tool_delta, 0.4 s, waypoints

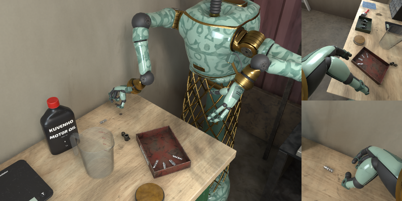R -163 762 961, -38 88 -28, -68 -6 74, 16, tips 13 19 90, 14 59 91, 5 36 62. L 194 604 758, -62 67 41, 16 -40 90, 81, tips 13 10 103, 18 -89 104, 3 -89 105. Camera 825, -1 61 79, 100 1 0

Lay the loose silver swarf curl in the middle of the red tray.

R494502516498498500502t501499500i499501500m500500500 L500500500500500500500
